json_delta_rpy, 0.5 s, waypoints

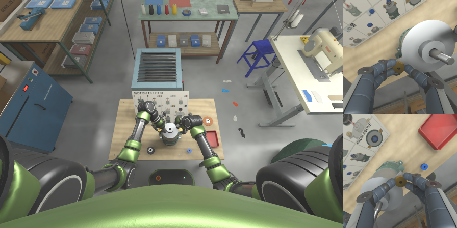R 431 -62 941, 0 -1 -100, -66 -75 1, 17, tips 0 -17 146, 12 16 148, -12 17 147. L 428 79 941, 0 0 -100, -57 -82 0, 17, tips 0 18 146, 12 -16 147, -12 -17 147. Base. Head 0 63. Camera 96 0 1824, 45 0 -89, 0 -100 0

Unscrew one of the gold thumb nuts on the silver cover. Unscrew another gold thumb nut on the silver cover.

{"right": {"position": {"x": -1.9, "y": 0.4, "z": -0.7}, "rotation": {"roll": 0.4, "pitch": 0.1, "yaw": 67.6}, "grip": 0.00, "thumb": {"thumb_x": 0.0, "thumb_y": 21.1, "thumb_z": -11.2}, "index": {"index_x": 0.0, "index_y": -17.6, "index_z": -7.8}, "middle": {"middle_x": 0.0, "middle_y": -17.3, "middle_z": -7.4}}, "left": {"position": {"x": 1.0, "y": 0.3, "z": -0.9}, "rotation": {"roll": -0.1, "pitch": -0.2, "yaw": 67.4}, "grip": 0.00, "thumb": {"thumb_x": 0.0, "thumb_y": -20.5, "thumb_z": -10.5}, "index": {"index_x": 0.0, "index_y": 16.7, "index_z": -6.7}, "middle": {"middle_x": 0.0, "middle_y": 18.0, "middle_z": -7.3}}, "base": {"forward": -0.1, "left": -0.1, "turn_left": 0.0}}
